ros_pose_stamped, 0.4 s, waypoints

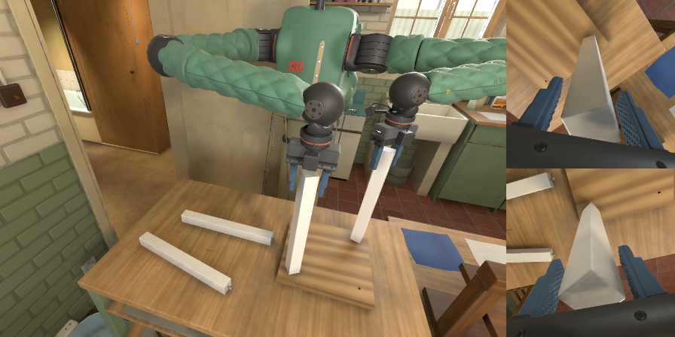R 739 179 344, 0 0 -100, -10 99 0, 60. L 515 352 345, 0 0 -100, -70 72 0, 60. Camera 1242 252 700, -78 -34 -53, -41 91 3
right_pose: {position: {x: 0.7392, y: 0.1793, z: 0.3439}, orientation: {x: 0.052, y: -0.999, z: 0.001, w: 0.001}}
right_gripper: {position: 0.0599}
left_pose: {position: {x: 0.5155, y: 0.3517, z: 0.3447}, orientation: {x: 0.377, y: -0.926, z: -0.001, w: 0.002}}
left_gripper: {position: 0.0598}

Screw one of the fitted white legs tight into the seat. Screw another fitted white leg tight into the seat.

right_pose: {position: {x: 0.7395, y: 0.1789, z: 0.3445}, orientation: {x: 0.313, y: -0.950, z: 0.002, w: 0.002}}
right_gripper: {position: 0.0199}
left_pose: {position: {x: 0.5157, y: 0.3517, z: 0.3446}, orientation: {x: 0.607, y: -0.794, z: 0.000, w: 0.003}}
left_gripper: {position: 0.0199}
